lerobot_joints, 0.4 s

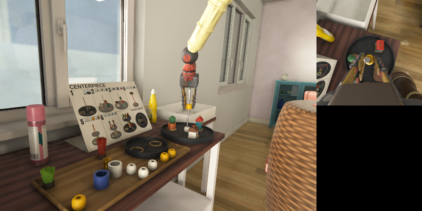R joints 25 25 43 74 -40 28 84, 613 -361 174, 11 -38 -92, -97 -26 -1, 32. Torso joints 328. Base. Camera 197 611 361, 53 -83 -19, -84 -54 4
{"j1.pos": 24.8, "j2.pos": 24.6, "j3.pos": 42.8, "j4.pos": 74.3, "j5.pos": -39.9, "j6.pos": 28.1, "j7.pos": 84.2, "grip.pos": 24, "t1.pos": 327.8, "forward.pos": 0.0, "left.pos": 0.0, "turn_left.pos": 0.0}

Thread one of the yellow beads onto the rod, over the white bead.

{"j1.pos": 24.6, "j2.pos": 30.6, "j3.pos": 47.6, "j4.pos": 68.3, "j5.pos": -46.8, "j6.pos": 25.1, "j7.pos": 92.2, "grip.pos": 22, "t1.pos": 327.7, "forward.pos": 0.0, "left.pos": 0.1, "turn_left.pos": 0.0}
